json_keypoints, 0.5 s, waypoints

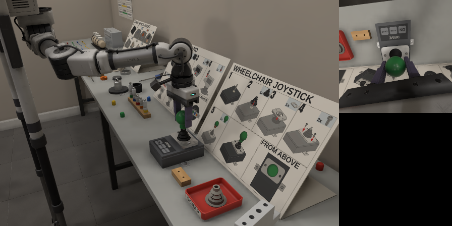R 496 -613 121, 1 -1 -100, 4 100 -1, 46. Base. Camera 7 -1273 541, 50 75 -43, 82 -57 -4
{"arm": {"points": [495.0, -611.6, 240.5, 494.3, -645.8, 120.8, 496.9, -579.4, 120.3]}, "base": [0.0, 0.0, 0.000]}

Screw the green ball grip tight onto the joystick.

{"arm": {"points": [495.0, -614.0, 240.5, 469.4, -624.0, 120.3, 522.2, -603.1, 120.7]}, "base": [-0.1, -0.2, 0.000]}
